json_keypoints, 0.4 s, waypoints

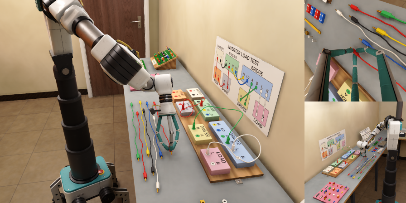R 325 -511 38, -17 -49 -86, 28 81 -52, 10, tips 0 -13 197, 9 3 198, -9 4 197. Base. Camera -107 -1194 703, 40 79 -47, 89 -46 -2
{"arm": {"points": [345.6, -452.8, 140.6, 321.2, -523.1, 45.3, 329.5, -499.2, 30.1], "thumb": [0.0, -13.5, 197.3], "index": [9.2, 3.5, 197.5], "middle": [-9.4, 3.8, 197.4]}, "base": [0.0, 0.0, 0.000]}

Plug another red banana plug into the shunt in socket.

{"arm": {"points": [347.0, -451.2, 150.9, 322.5, -521.1, 55.4, 330.4, -498.1, 40.8], "thumb": [0.0, 0.6, 192.2], "index": [-13.7, -7.5, 187.2], "middle": [13.6, -7.2, 187.0]}, "base": [0.4, -0.6, 0.001]}
